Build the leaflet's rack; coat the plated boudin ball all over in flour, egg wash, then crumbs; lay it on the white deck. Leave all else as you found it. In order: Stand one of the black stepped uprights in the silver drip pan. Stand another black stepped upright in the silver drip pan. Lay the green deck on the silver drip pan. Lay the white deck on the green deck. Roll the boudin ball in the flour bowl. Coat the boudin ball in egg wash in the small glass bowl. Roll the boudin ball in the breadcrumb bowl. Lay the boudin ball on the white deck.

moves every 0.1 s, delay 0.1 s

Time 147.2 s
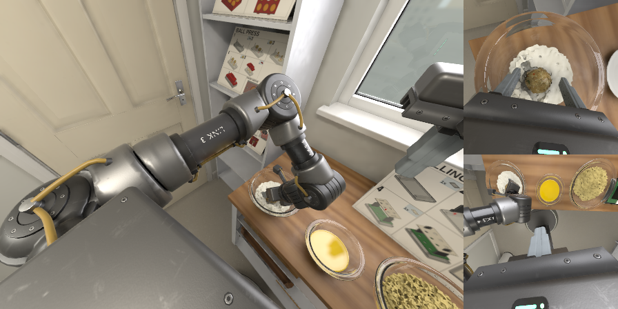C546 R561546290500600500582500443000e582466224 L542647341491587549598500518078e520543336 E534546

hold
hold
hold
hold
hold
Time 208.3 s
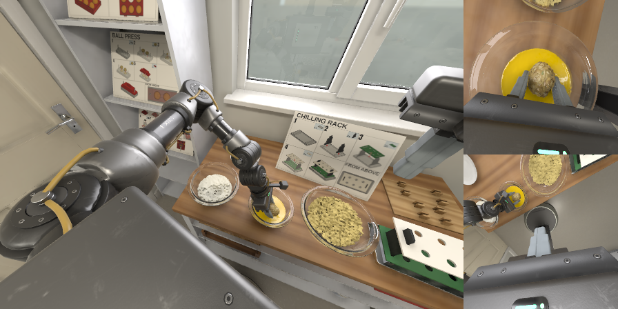C546 R561547290500600500582500443000e582466224 L539655325542590487473498404044e471557368 E534546

L497499503502480502500
L498500502502480501500
L499500502502481499500
L500501502502481497500
L500501501502481496500
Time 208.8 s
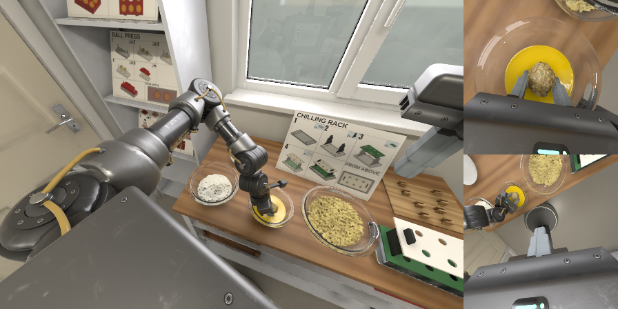C546 R561546290500600500582500443000e582466224 L538655326543590504507501400044e477558366 E534546

L500501501502481495500e519502493
L500501501502481495500
L500501501502481494500
L499501500502481495500
L499501501502481495500e533506483
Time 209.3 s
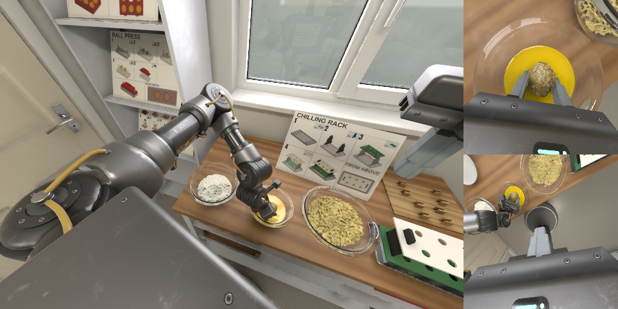C546 R561547290500600500582500443000e582466225 L538656327546586520537502407044e485559363 E534546

L500501501502482495500
L500501501502484495500
L500502501502487496500
L501503501502491497523
L502503502502495498500
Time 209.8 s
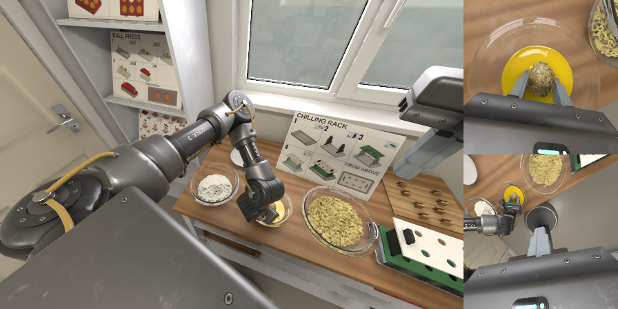C546 R561547290500600500582500443000e582466225 L538656327545582534561500421044e501561354 E534546

hold
hold
hold
hold
L502504502500499499500
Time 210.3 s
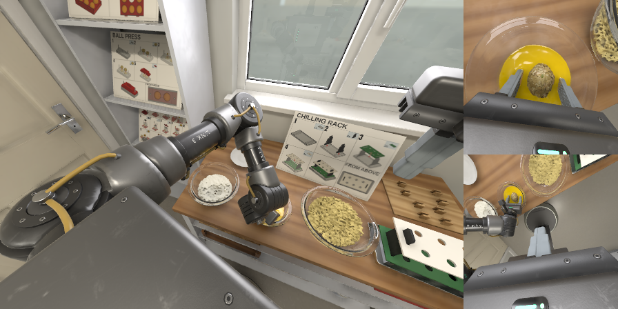C546 R561547290500600500582500443000e582466225 L538655327544582537564500423067e504561352 E534546

L501504502496499504500
L500504501492499510500
L500503500489500513503
L499501499488500514500
L499500498487500515500
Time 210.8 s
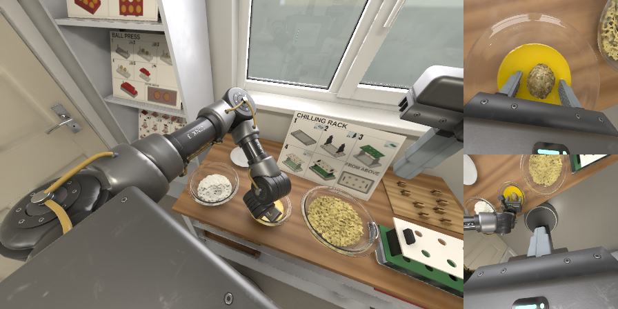C546 R561547290500600500582500443000e582466224 L537657327534590529565500424068e499558355 E534546

L499500498487500515500
L499499499487500515500
L499499499487500515500
L498499499487500515500
L498500498487500515500
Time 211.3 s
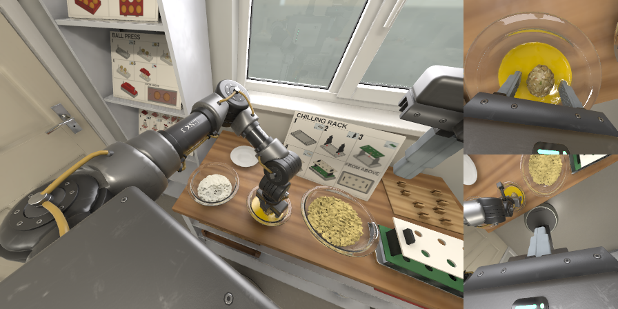C546 R561547290500600500582500443000e582466225 L537657327508599508565501424070e495554358 E534546

L498500498487500515500
L498500498487500515500
L499499499487500515500
L498499499487500515500
L498499499487500515500
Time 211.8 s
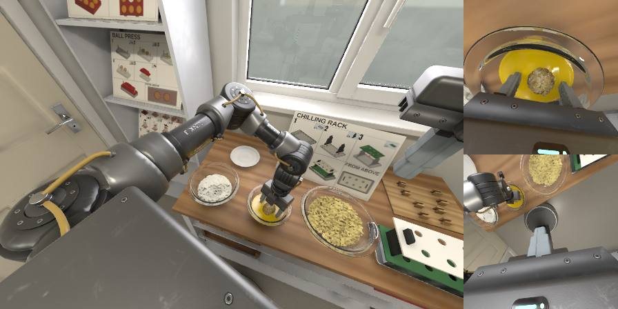C546 R561547290500600500582500443000e582466225 L536657326482597486564500423070e500556355 E534546

L498499498487500515500
L498499498487500515500
L499499498489500514500
L500499499493500509500
hold
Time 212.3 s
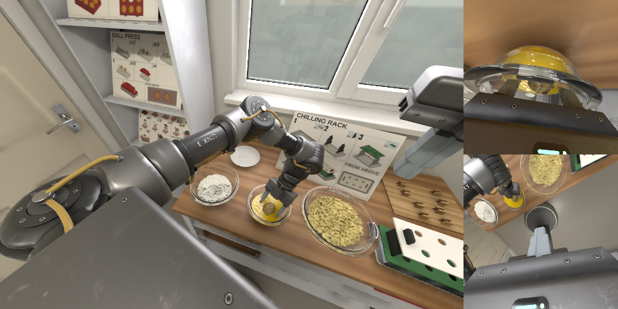C546 R561547290500600500582500443000e582466225 L535656325459584465564500424070e513561344 E534546

L500500500
hold
hold
hold
hold
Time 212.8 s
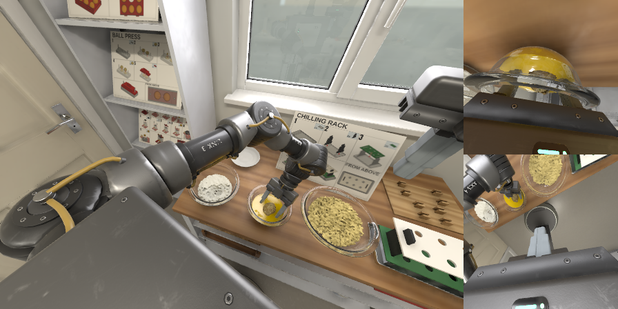C546 R561547290500600500582500443000e582466225 L535656325457582463564500423069e515561342 E534546

hold
hold
hold
hold
hold
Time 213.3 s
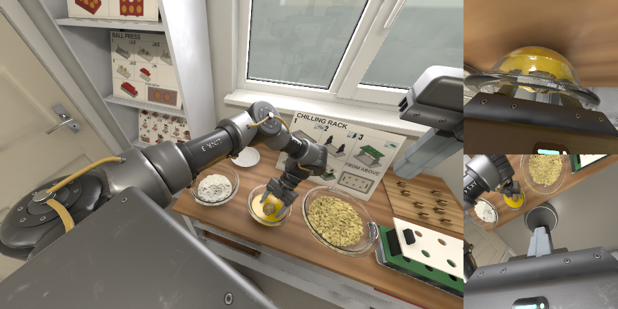C546 R561547290500600500582500443000e582466225 L535656325457582463564500423069e515561342 E534546

hold
hold
hold
hold
hold
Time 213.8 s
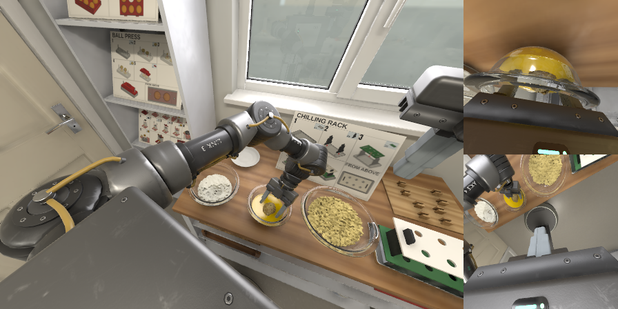C546 R561547290500600500582500443000e582466225 L535656325457582463564500423069e515561342 E534546

hold
hold
hold
hold
hold
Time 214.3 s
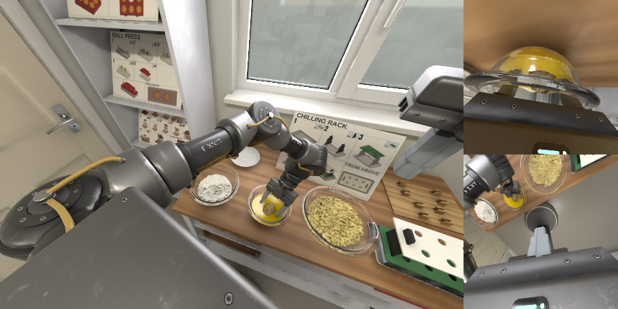C546 R561547290500600500582500443000e582466225 L535656325457582463564500423069e515561342 E534546

hold
hold
hold
hold
hold
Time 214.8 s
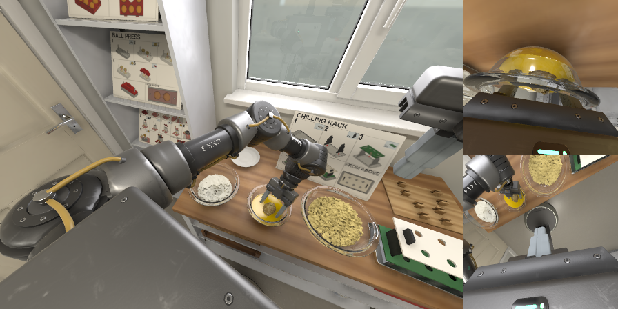C546 R561547290500600500582500443000e582466225 L535656325457582463564500423069e515561342 E534546

hold
hold
hold
hold
hold
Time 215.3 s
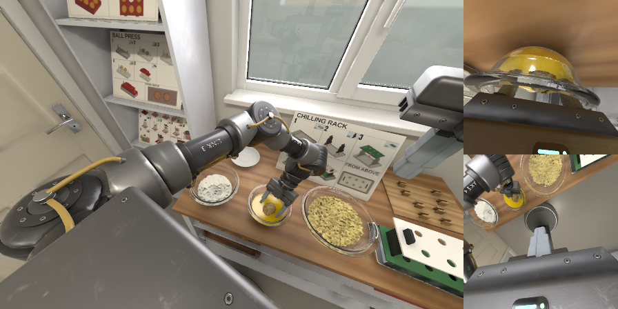C546 R561547290500600500582500443000e582466225 L535656325457582463564500423069e515561342 E534546

hold
hold
hold
hold
hold
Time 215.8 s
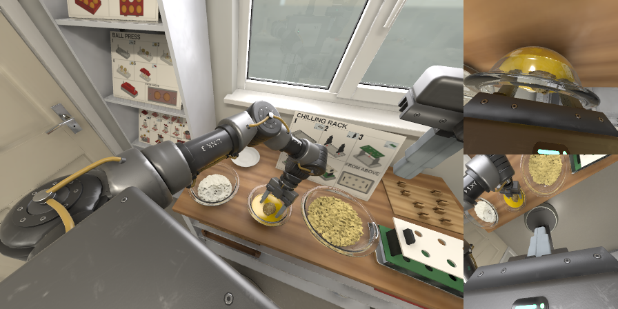C546 R561547290500600500582500443000e582466225 L535656325457582463564500423069e515561342 E534546

hold
hold
hold
hold
hold
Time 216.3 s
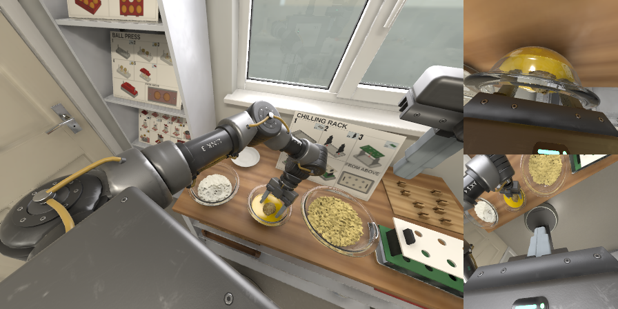C546 R561547290500600500582500443000e582466225 L535656325457582463564500423069e515561342 E534546

hold
hold
hold
hold
hold
